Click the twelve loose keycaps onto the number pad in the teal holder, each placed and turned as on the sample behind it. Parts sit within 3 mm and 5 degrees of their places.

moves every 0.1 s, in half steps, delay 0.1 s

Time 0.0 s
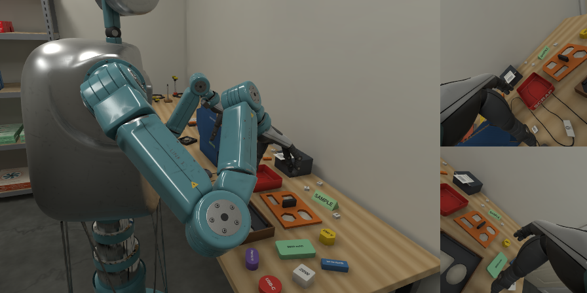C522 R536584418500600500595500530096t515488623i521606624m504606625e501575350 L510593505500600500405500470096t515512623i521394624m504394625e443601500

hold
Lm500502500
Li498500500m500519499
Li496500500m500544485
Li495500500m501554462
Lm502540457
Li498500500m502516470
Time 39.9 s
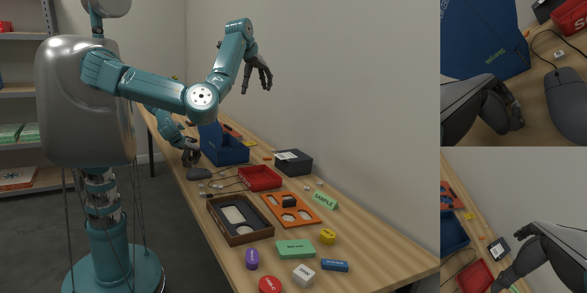C522 R533549511502600502575497566096t515488623i521606624m504606625e489548445 L473639535502600503438503421006t518468606i518438608m507456574e428583580

Lt500501499i500502499
Lt500498498i500503497m500501498
Lt501496498i501504497m500500497
Lm500500497
Lt500495498i501506498m500500497
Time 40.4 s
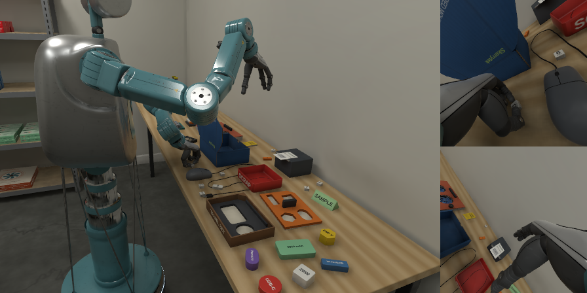C522 R533549511502600502575497566096t515488623i521606624m504606625e489548445 L473639535502600503438503421006t518468606i518439608m507456572e428583580

L500496500m500500497
L500486500m500500497
L500472500500502500500
L492456520500512500500i501506497m500500497
L479442556500526500500
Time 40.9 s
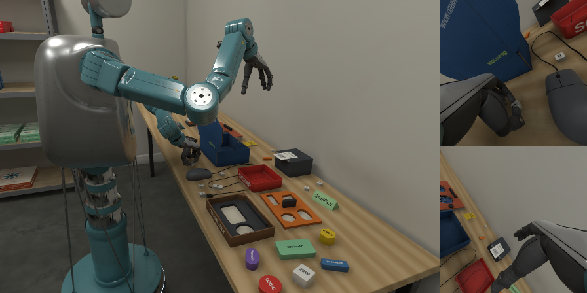C522 R533549511502600502575497566096t515488623i521606624m504606625e489548445 L473635535502600502437503423006t518468607i518439608m507456567e429581584

L465438590498536499500m500500497
L458448608498544499500e465454654
L456460616500552500500m500499498e444438663
L455468620502556501500e417424660
L452476621504558502500e388414651
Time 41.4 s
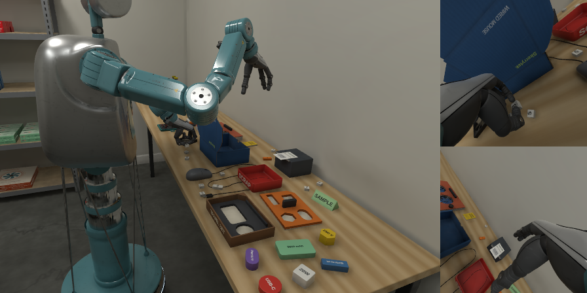C522 R533549511502600503575497566096t515488623i521606624m504606625e489548445 L463621561504600500412504453006t518468607i518439608m507455564e416568623

L450484622503562503500e359404632
L450494622503564503500e334402609
L451500625501566503500e329402572
L456502612500560500500e354418539
L466502592500548500500e398438516
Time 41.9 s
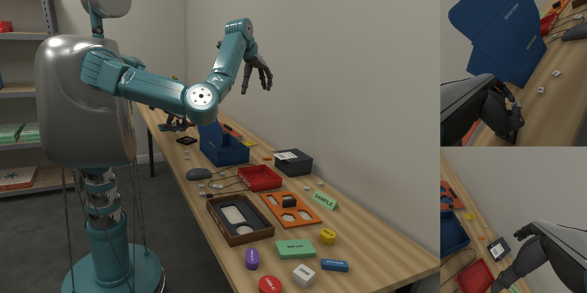C522 R533548511502600503575497566096t515488623i521606624m504606625e489548445 L449619593503600501400503509006t518468607i518439608m507455563e376543647

L473506575500540500500
L476506568500536500500
L479506561500532500500
L482504555500530500500
L483506551500528500500
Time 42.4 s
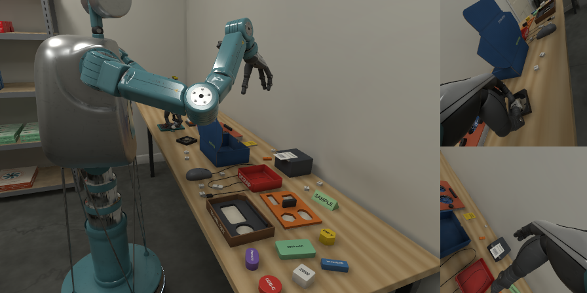C522 R533548511502600502575497566096t515488623i521606624m504606625e489548445 L442620612504600500409503542006t518468607i518439608m507455563e362535648

L482506549500526500500
L480506553502528501500
L476508564502534501500
L473510575499538502500e497512497
L469512585497542501500
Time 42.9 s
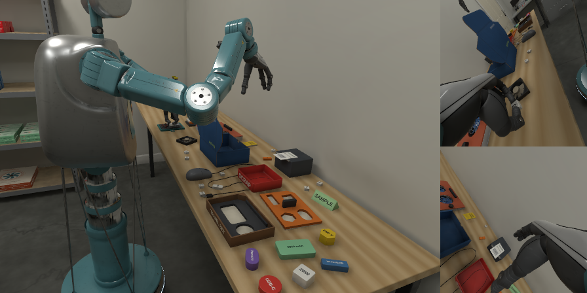C522 R533549511502600502575497566096t515488623i521606624m504606625e489548445 L437622628503600500424503565006t518468607i518439608m507455563e359536647

L462518601497546501500
L462520612500548500500
L464524608500544500500
L468526593500534500500
L478524564502522501500
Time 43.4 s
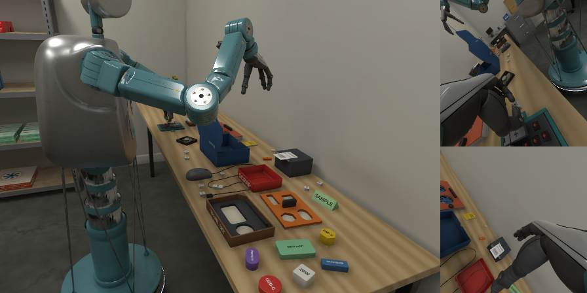C522 R533549511503600502575497566096t515488623i521606624m504606625e489548445 L427627655502600496455505589006t518468607i518439608m507455563e371542648

L487520536503512503500
L496514516
L500508506502502501500
hold
hold
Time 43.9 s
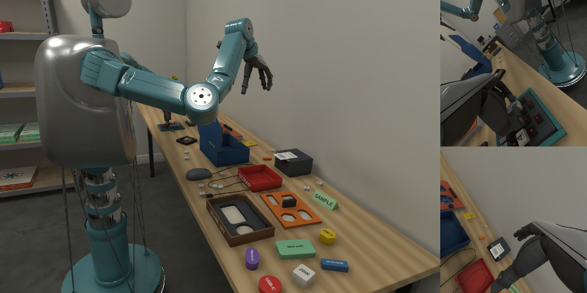C522 R533549511502600502575497566096t515488623i521606624m504606625e489548445 L425631662502600497462504593006t518468607i518439608m507455563e376545647

hold
L498508504500502504500
L496514505500504506500
L498516504
L499512502
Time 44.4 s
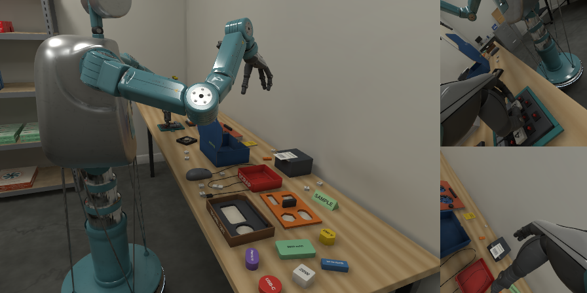C522 R533549511502600502575497566096t515488623i521606624m504606625e489548445 L424633663499600497464503593006t518468607i518439608m507455563e379547647

L500510500
L500508500i501505498
L500506500t500499499i500502499
L500506500t500501500i500499500
Lt500502500
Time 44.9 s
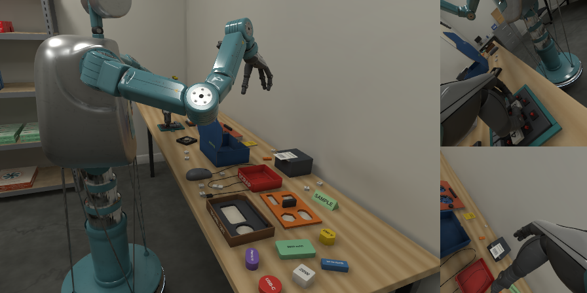C522 R533549511502600502575497566096t515488623i521606624m504606625e489548445 L424635662499600497464503593006t518468607i518439608m507455563e380548646

L500500500t500503500i500498500
L500492500t500503500i500496500m500501502
L500486500t500498500i500501500m499501511
L504488502499500497500t500496499i500504499m499501510
L507496503500500494500t500498500i500502500m500500507
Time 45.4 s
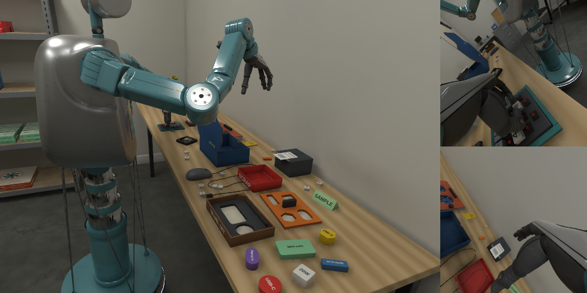C522 R533549511502600502575497566096t515488623i521606624m504606625e489548445 L424633663499600496464503593007t518469606i518438608m506457572e379547646

Lt500499499i500501499
Lt500499500i500499500
hold
hold
Lt500498500i500503500
L500502500t500496500i500505500
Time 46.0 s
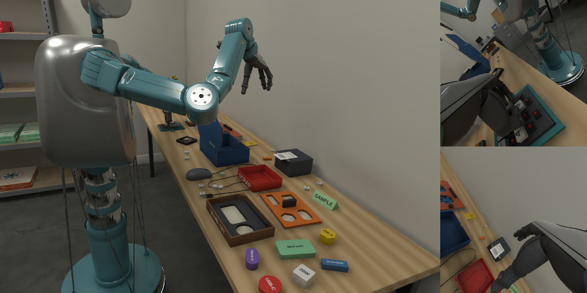C522 R533549511502600502575497566096t515488623i521606624m504606625e489548445 L425633663501600497464503593003t518467606i518440608m506456574e379547646

L500504500
L500504500t500497500i501505500
L500504500i501505500
L500506500t500498500i501505500
L500508500t500498500i500504500
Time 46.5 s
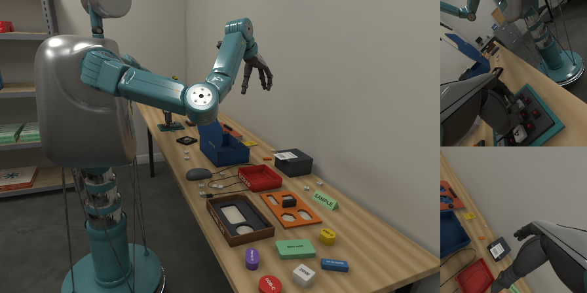C522 R533549511502600502575497566096t515488623i521606624m504606625e489548445 L425634663501600497464503593000t518462606i519447608m506456574e380548646

L500512500t500498500
L498516499t500496500
L498520499
L498522499
L498526499t500497501e507524494
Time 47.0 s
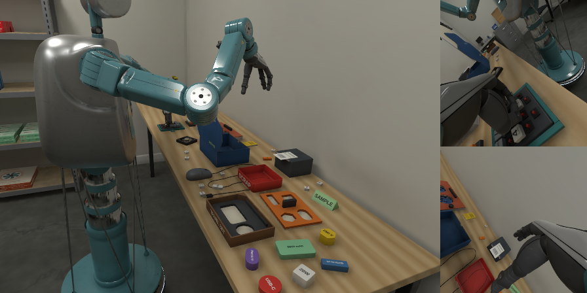C522 R533548510503600503575496566096t515488623i521606624m504606625e489548445 L425635663502600497464504593000t518460605i519449606m507456574e380549646

L498526499
L498526499
Lt500502501i500498502
Lt501500500i500500501m500500499
Lt500498499i500502500m500500497
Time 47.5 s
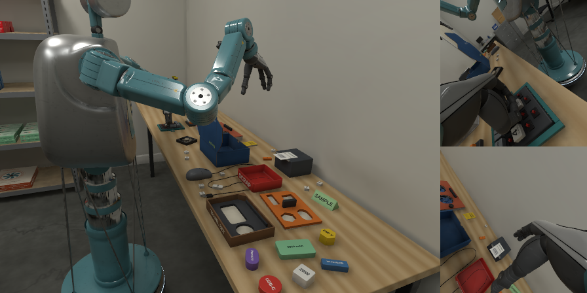C522 R533549510502600503575496566096t515488623i521606624m504606625e489548445 L426635663502600497463504593000t518460604i520449605m507456574e381551645

L496520500t500496499i500503500
L496504500m500500497
L497484501
L503464503500496500500t500500501i500499501
L513444505500488500500t500507502i499491501m500500502
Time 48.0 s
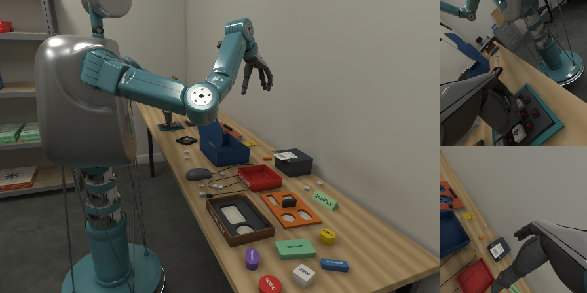C522 R533549511502600502575497566096t515488623i521606624m504606625e489548445 L426632663501600497463503593000t518460605i519449606m507456570e378548646

L531424513500466500500t500512501i498486501m500501503
L550408521500444500500t500511501i498488501m500501503
L555406518500434500500m500500502
L554412510500432500500
L553420502498430499500
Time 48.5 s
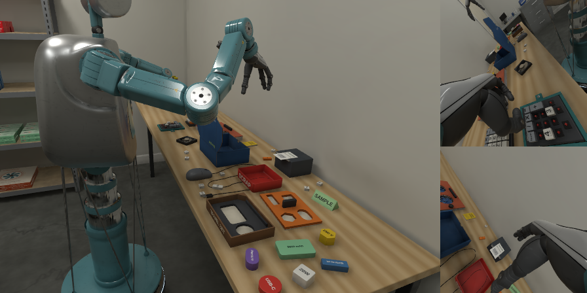C522 R533548511502600502575497566096t515488623i521606624m504606625e489548445 L437609667502600498424502565011t518472607i517434608m507457574e367538648

L552424495499430497500
L550426488500430500500
L549424481500430500500
L548424472498432499500
L545426464498436499500
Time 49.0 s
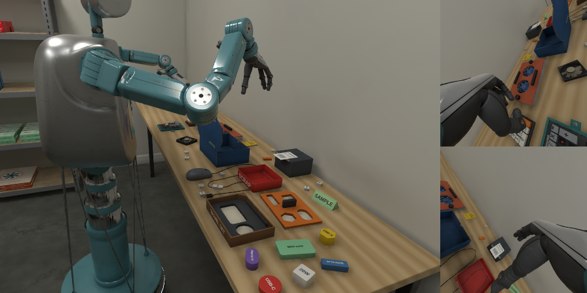C522 R533549511502600502575497566096t515488623i521606624m504606625e489548445 L451589663503600500400503508012t518472607i517434608m507457574e358532647

L544428457500440500500
L540430451500444500500
L530444458501458498500
L519464471501474498500e520488504
L509484484
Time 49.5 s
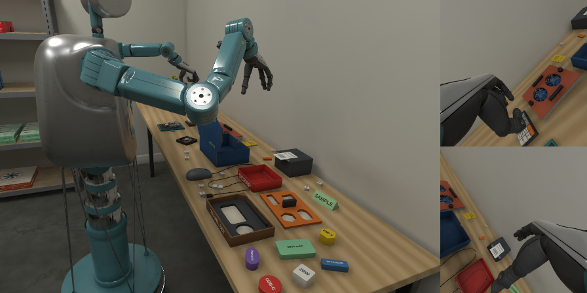C522 R533549511502600502575497566096t515488623i521606624m504606625e489548445 L460573653503600502406504466012t518472607i517434608m507457574e363530648

hold
L500502500
hold
hold
B502496495
B506488485
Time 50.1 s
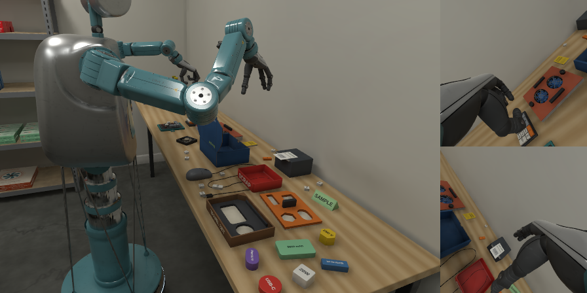C522 R533548510503600502576497565096t515488623i521606624m504606625e489548444 L461572651503600502406504466012t518472607i517434608m507457574e364529647

B511479473
B515470461
B518462451
B521455442
B524449435
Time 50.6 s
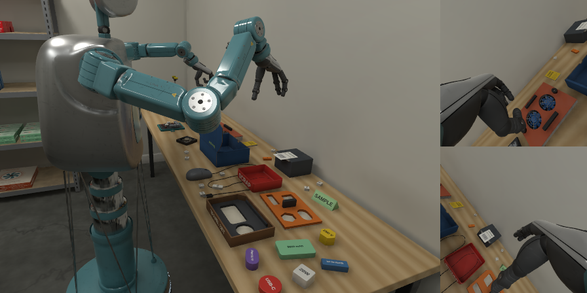C522 R545548471503600502585497552096t515488623i521606624m504606625e491548413 L497572623503600501402504482012t518472607i517434608m507457574e401529635

B525445430
B526443427
B526442426
B525443427
B524446431
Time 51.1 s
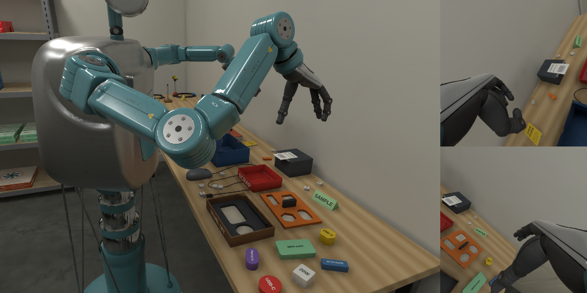C522 R551549408503600501596497529096t515488623i521606624m504606625e482548361 L543572567503600500400503507012t518472607i517434608m507457574e458529598

B523450436
B521455442
B518462451
B514470461
B510479473
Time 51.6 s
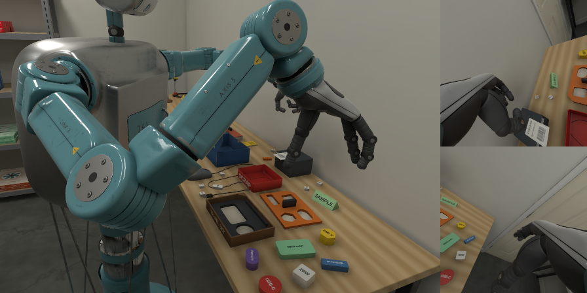C522 R542549352503600501600497507096t515488623i521606624m504606625e466548324 L570572508503600500404503529012t518472607i517434608m507457574e492529561

B506489485
hold
hold
hold
hold
